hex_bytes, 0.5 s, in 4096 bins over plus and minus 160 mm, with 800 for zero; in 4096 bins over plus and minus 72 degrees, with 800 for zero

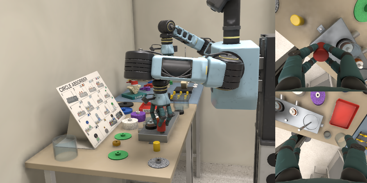R 144 244 1489, -1 100 0, -6 0 100, 112, tips 19 -66 131, 19 66 131, -19 66 131, -19 -66 131. L 79 421 1176, -1 100 1, -52 -1 85, 11, tips 19 13 130, 19 -15 130, -19 -15 130, -19 15 130. Base. Camera 506, -1 23 97, 100 5 0

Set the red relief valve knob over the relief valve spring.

8008008008008008000008008008008008008008008008008008008007FF7FF818800800800FFD7FE80F80D800800800800800800800800800800800800
